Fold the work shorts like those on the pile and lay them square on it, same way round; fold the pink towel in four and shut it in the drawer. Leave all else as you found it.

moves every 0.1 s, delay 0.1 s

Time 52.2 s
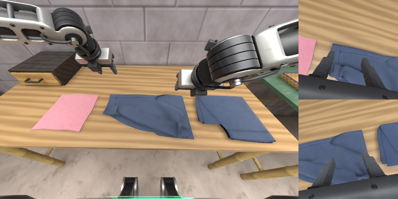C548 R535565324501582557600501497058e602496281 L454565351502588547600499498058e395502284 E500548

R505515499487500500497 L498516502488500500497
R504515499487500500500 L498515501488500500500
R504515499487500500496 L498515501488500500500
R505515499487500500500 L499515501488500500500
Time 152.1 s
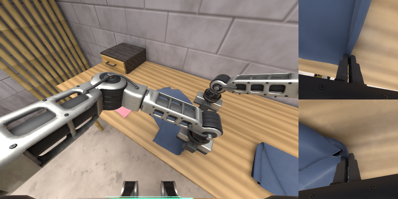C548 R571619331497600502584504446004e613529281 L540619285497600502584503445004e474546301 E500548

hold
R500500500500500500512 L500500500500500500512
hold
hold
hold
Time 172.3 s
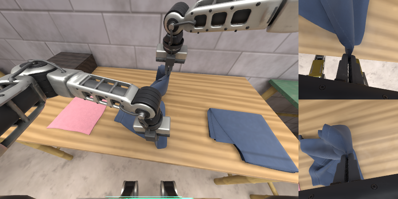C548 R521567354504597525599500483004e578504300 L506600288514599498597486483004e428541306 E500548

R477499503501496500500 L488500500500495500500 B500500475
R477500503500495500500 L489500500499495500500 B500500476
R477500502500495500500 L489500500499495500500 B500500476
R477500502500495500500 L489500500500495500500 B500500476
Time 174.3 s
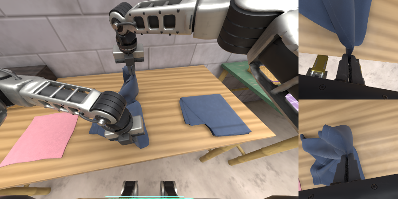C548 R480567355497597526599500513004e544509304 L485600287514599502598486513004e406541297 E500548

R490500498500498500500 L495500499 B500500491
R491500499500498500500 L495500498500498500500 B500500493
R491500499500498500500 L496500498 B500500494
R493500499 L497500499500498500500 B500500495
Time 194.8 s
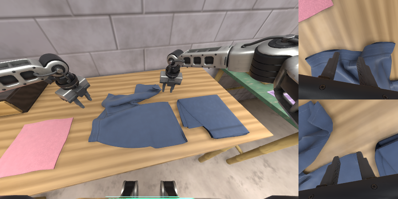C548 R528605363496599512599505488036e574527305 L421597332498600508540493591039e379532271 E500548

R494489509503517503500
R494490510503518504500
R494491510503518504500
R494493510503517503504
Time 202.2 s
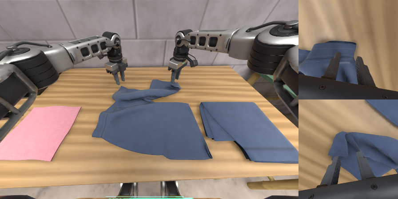C548 R538590369500600500430500429035e570522306 L459593368498600495552505585033e427533307 E500548

R500514502 L500514504
R500515503 L500516504
R500516503 L500517504
R500518503 L500519503
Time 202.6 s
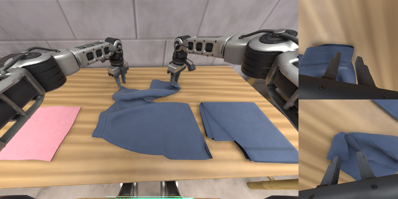C548 R538596370500600500428500430035e568525306 L459599370498600495552505585033e430536307 E500548

R499519504 L500519502
R500518504 L499518501
R500511503500500500497 L499511501
hold
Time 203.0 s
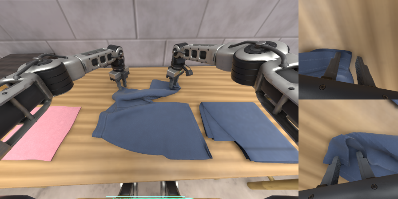C548 R538604372500600500428500430035e565531307 L459606371498600495552505585033e433540307 E500548

L500504500
L500504500500500500497
hold
hold
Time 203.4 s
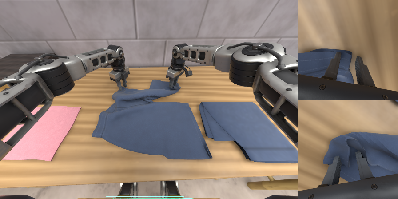C548 R538604372500600500429500430032e564531307 L459606371497600495552506585030e434540308 E500548

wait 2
R500500501500500500497 L500504500500500500496
R501500502500500500490 L499504499500500500492
R502501502 L499504498
R502501502500500500497 L499504498500500500495
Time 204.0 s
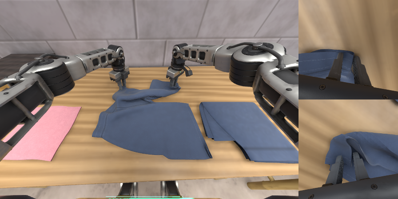C548 R538604372500600500429500430022e564531307 L459606371497600495552506585022e434540308 E500548

R502500502 L498504497500500500500
R501500502500500500495 L498505498500500500495
R501501502 L498505497
R501501503500500500495 L498505497500500500496
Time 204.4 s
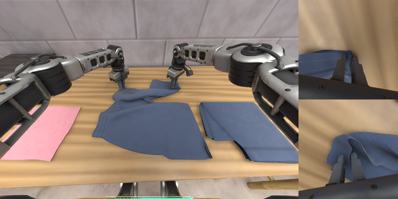C548 R539604373500600500428500430014e564532307 L458606370497600495552506585013e432540307 E500548

R502500503 L498505497
R501500502500500500497 L498505498500500500497
R502501502 L498505497
R501501502 L498505497
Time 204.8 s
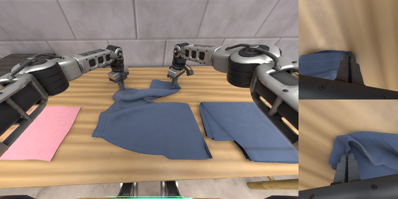C548 R540604374500600500428500430003e563532307 L458606369497600496553505585004e430540307 E500548

R502500502 L497505496
hold
R501500501
L498505498
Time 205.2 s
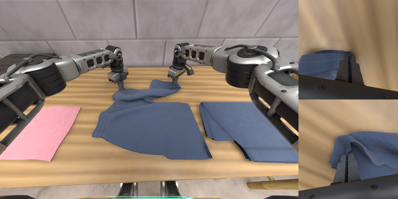C548 R540604374500600500428500430003e562533307 L458606369497600496553505585004e428540307 E500548

R500501501
hold
hold
hold
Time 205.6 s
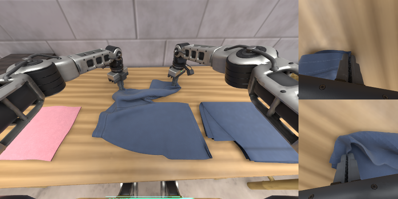C548 R540604374500600500428500430003e562533307 L457606368498600496553505585004e428540307 E500548

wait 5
R502493500500504500500 L497497499500498500500
R504486500500508500500 L496490499501497499500
R505481500500510500500 L495484499502497499500
R504482499500510500500 L496482499502497499500
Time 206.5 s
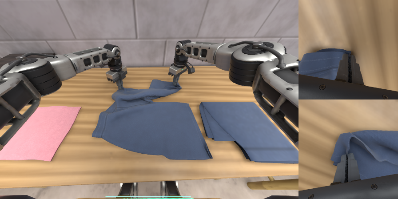C548 R542600374500600500423500436003e564531307 L456603368498600497550503586003e426539306 E500548

R504482499500510500500 L496484499502497499500
R504483498500511500500e506485499 L496485499502497499500
R504483498500513501500 L496486498502496499500
R505483498500516501500 L496487496501495499500
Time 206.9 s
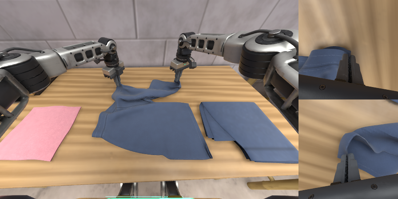C548 R543592374500600500414500449003e567525307 L455596368500600500546500589003e421535305 E500548

R505482498501517501500 L496487495501495500500
R504482497501518500500 L495488495501495500500
R504483496501518500500 L495489493501496500500
R504483496501517500500 L495490492501496500500
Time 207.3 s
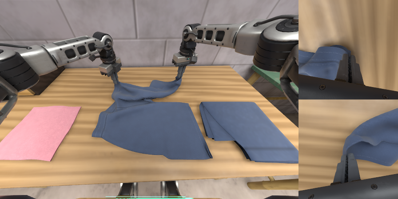C548 R545585373500600502404500472003e571519305 L453591366500600502540498592003e416533303 E500548

R505482496501517501500 L495490492501495500500
R505482496501518501500 L495490492501495500500
R505483496501518500500 L495490491501495500500
R503483495501517500500 L495490491501495500500
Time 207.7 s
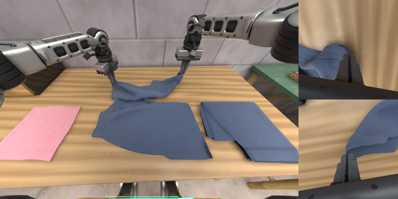C548 R547577371499600504400499498003e575513303 L451586362500600504533497594003e410530301 E500548

R503483495501517501500 L495490492501495500500
R503482495500517501500 L496490493501496500500
R503482495500517501500 L496491493501496500500
R502482495501517501500 L495491493501496499500
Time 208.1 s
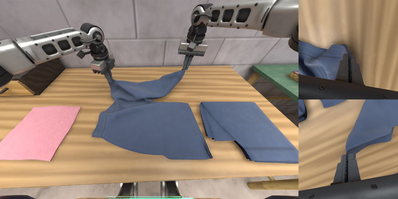C548 R548570369500600505403498523003e578508301 L449582359500600505527495596003e406529298 E500548

R502482495501517501500 L496491494501496499500
R501482495501516501500 L496490494501496500500
R501483495501516501500 L496491494501496500500
R502482494501516501500e503485492 L496491494501496500500e493493495
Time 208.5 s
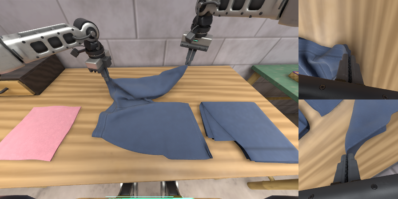C548 R549562367499600507412496546003e581503298 L447578356500600507521493597003e402527296 E500548

R502482494501516501500 L496492493500496500500
R501482494501516501500 L497491494501496500500
R501483494501516502500 L496491494501496499500
R500482493501516502500 L496491495501496499500
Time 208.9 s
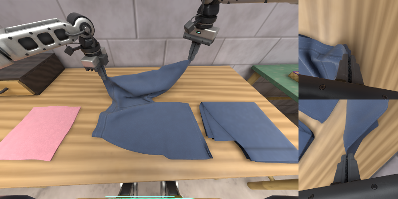C548 R550554364500600509425494566003e582497295 L445574353500600509515491598003e399525294 E500548

R501483493501517501500 L497492495501496500500
R501484494501517501500 L497492495501496500500
R501484494500516502500 L497492495501496500500
R500484493500515502500 L497492495501497500500
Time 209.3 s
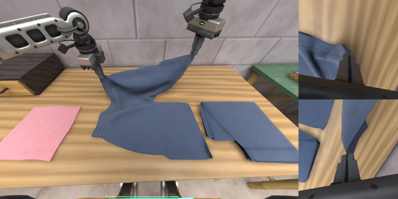C548 R550547361500599511444491582003e583493292 L444571351500599510509490599003e397523292 E500548

R500485493501515501500 L498493495501497500500
R501485493501515501500 L497493495501497499500
R501486493501515502500 L498493495501497499500
R500486493501515502500 L498493495501496500500
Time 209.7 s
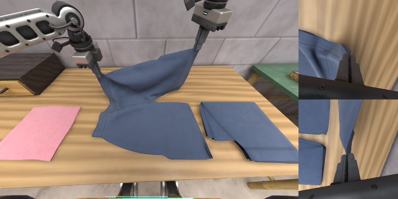C548 R550541358500599512464489593003e584489289 L443568349500599512505488599003e395522290 E500548

R500486493501515502500e505497495 L498493496501496500500
R500486493500515502500 L498493496501497500500
R501487493500516502500 L498493496500497500500
R500487493501515502500 L498494497500497499500
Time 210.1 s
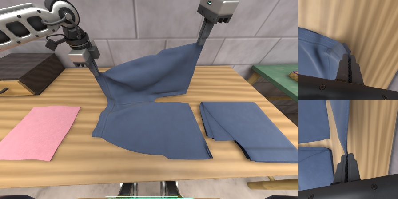C548 R550535355499599513486487598003e586487286 L442565347499599513500487599003e393521288 E500548

R500492495501509501500 L499496498
hold
hold
hold
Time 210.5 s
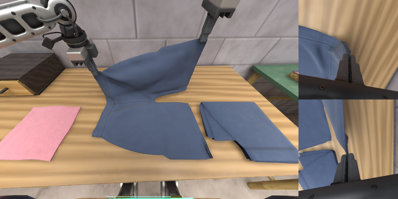C548 R550532354500599514497486599003e587485284 L442563346500599513498487599003e392521287 E500548

hold
hold
hold
hold
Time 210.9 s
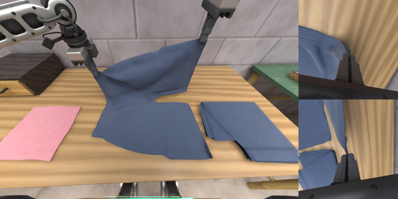C548 R550532354500599514497486599003e587485284 L442564346500599513498487599003e392521288 E500548

R500500500
hold
hold
hold
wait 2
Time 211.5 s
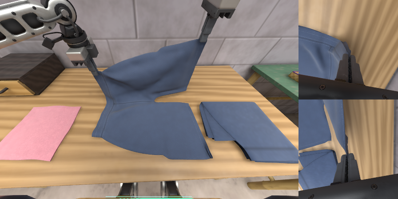C548 R550532354500599514497486599003e587485284 L442564346500599513498487599003e393521288 E500548

hold
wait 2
R501505505 L499505514
R501510510 L498510527
R501513512 L498512529
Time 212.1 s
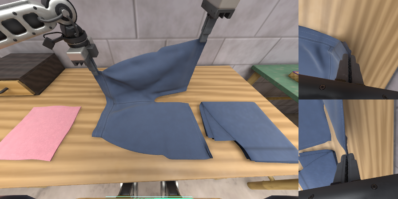C548 R550533355500599514497486599003e586485285 L442564349500599513498487599003e394521289 E500548

R501513510 L499511524
R501512507 L499509519
R502513506 L499508515
R502514505 L499506510
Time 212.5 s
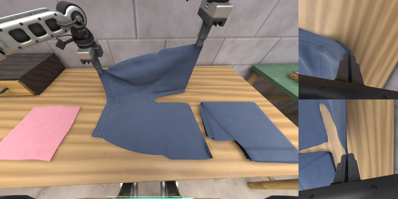C548 R551539359500599514497486599003e585488288 L441569359500599513498487599003e399523294 E500548

R502514503 L499505505
R501515500 L500504498502500501500
R501517500501500500500 L501503492
R501518499502500500500 L500502486502499500500
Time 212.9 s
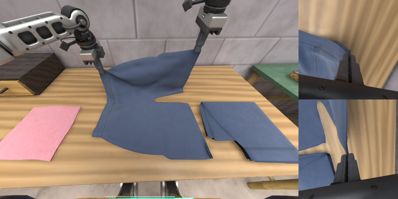C548 R551545360500599514497486599003e586490289 L441571361500599514498486599003e400524294 E500548

R501518498 L500502481
R501515497502500500500e510508499 L501501478502500500500
R502511496e511508499 L502501478
R502505493 L502500480502500500500
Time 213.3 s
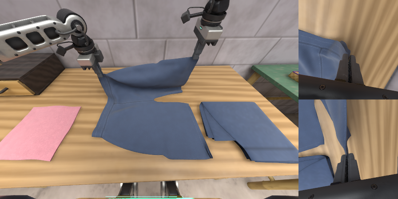C548 R552552359500599516497484599003e589493289 L441572354499599517497483599003e395525290 E500548

R501502490501500500500 L501500481502500500500
R501500485502500500500 L500500481502500500500
R502500481 L501500481502500500500
R503500477501500500500 L502500482502500500500
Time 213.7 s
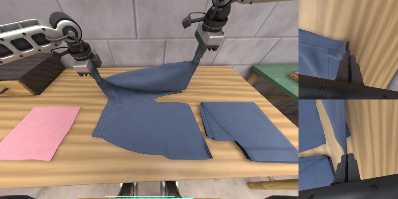C548 R552554355500598518497482598003e594493286 L442573346499598520498480598003e390525285 E500548

R502500475 L501500483502500500500
R501500475501500500500 L501500484502500500500e492497490
R501500476 L501500484502500500500
R502502477501500501500 L501500485502500500500
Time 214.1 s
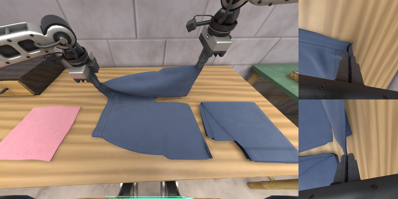C548 R553554345500598520497480598003e600492280 L442573338499597523498477597003e386525281 E500548

R502503478 L501501487
R501505478501500500500 L501503488501500500500
R501506478 L500505488502500500500
R501508478501500500500e514510491 L500507489
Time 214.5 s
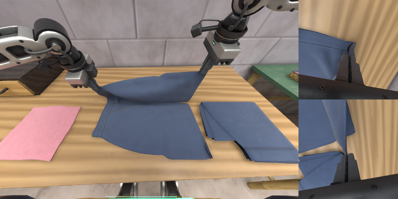C548 R553555335499598522497478598003e605492274 L443573332500597526498474597003e383525278 E500548

R501509478e514511491 L501507490501500500500
R501510478501501500500e512508490 L501507491502500500500
R501509480 L500508491
R500506487
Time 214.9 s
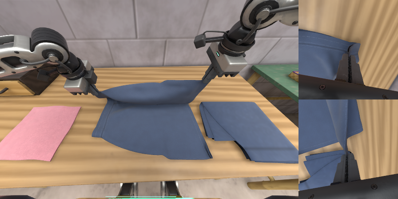C548 R554559326499597524498476597003e611496269 L443576328500596528498472596003e381526275 E500548

hold
L500500500
hold
hold
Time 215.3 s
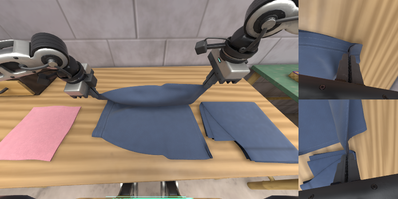C548 R554561323499597524498476597003e612496268 L443577327500596529497471596003e381527274 E500548

hold
hold
hold
hold
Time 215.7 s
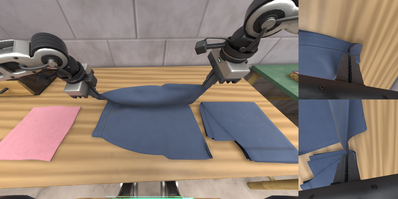C548 R554561323499597524498476597003e612496268 L443577327500596529498471596003e381527274 E500548

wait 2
L500500501
R500500502 L499500502 B498500499
R500500504 L499500504 B496500499
R500499506501499500500 L499500505 B494500498
R499499508 L499500507 B492500497
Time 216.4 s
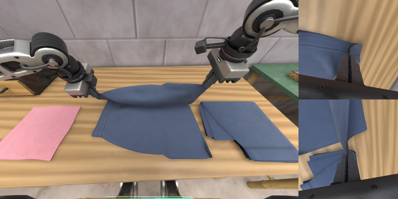C548 R554561324499597524498476597003e612496269 L443577328500596529498471596003e381527274 E500548

R499500510 L499500509501499500500 B490500496
R498500512 L499499510 B489500496
R498500514 L498499511 B487500496
R497500515500499500500 L497500512500499500500 B486500495
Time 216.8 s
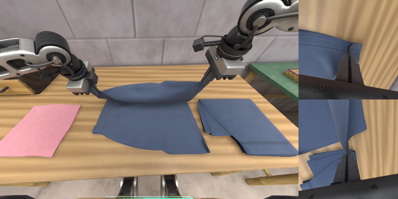C548 R553561328499597524497476597003e610496271 L442577331499596529497471596003e382527276 E500548

R497500515 L496500513 B485500494
R497499517500499500500 L497500513 B485500494
R496500518 L496500514500499500500 B484500494
R496500518500499500500 L495500514 B484500494
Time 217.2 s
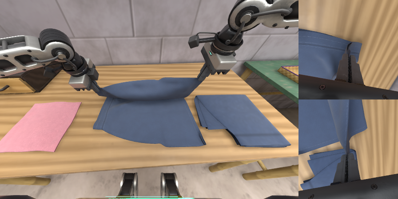C548 R552561335499597524496476597003e607496275 L441577337499596529496471596003e383527278 E500548

R496500518 L495499513500499500500 B483500494
R495500518501499500500 L496499513 B484500494
R495500517501499500500 L495500513501499500500 B484500495
R495499517500499500500e489498509 L495500512501498500500 B485500495
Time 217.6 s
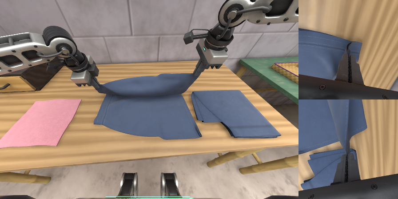C548 R550561342498597524494476597003e603496280 L439577343499596529495471596003e385527280 E500548

R496499515500499500500e489498509 L495500511 B486500495
R496500514500499500500 L496500510500499500500 B488500495
R496501512500499500500 L496500509 B489500496
R496500511 L496500508500499500500 B491500496
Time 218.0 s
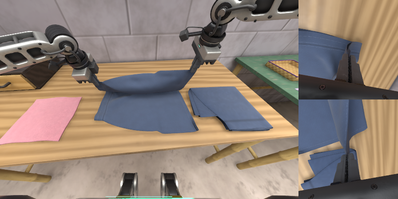C548 R548561349498597524493476597003e598496284 L437577347498596529493471595003e386527281 E500548

R496499509501499500500 L496500506 B492500497
R497500507 L497500504 B494500498
R498500505 L497500502500499500500 B496500499
R498499503500499500500
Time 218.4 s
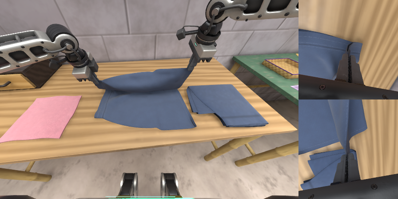C548 R547561353498597524492476597003e596497287 L436578350498596529492471595003e387527282 E500548

R498500501 L498500500
R499500501
R500500500
hold
